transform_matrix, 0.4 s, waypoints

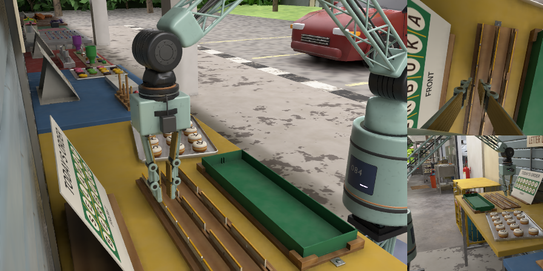R 939 118 70, 0 0 -100, -100 0 0, 20. Camera 1198 912 532, -39 -85 -36, -91 42 -1
matrix: 0.002 -1.000 0.001 0.939 -1.000 -0.002 0.001 0.118 -0.001 -0.001 -1.000 0.070; gripper: 0.020

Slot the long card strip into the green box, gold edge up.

matrix: 0.003 -1.000 0.001 0.941 -1.000 -0.003 0.001 0.117 -0.001 -0.001 -1.000 0.037
